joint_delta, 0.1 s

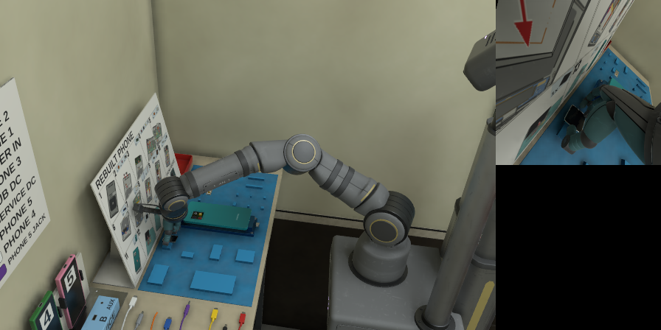R joints 17 57 53 66 112 -85 -52, 598 33 5, 12 22 -97, 0 -98 -22, 24, tips 14 14 90, 13 65 92, 5 37 62. Torso joints 417. Base. Camera 265 979 928, 12 -81 -57, -99 -16 3

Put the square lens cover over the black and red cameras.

R500503499500499503501501t500500500i500500500m500500500 B500500500
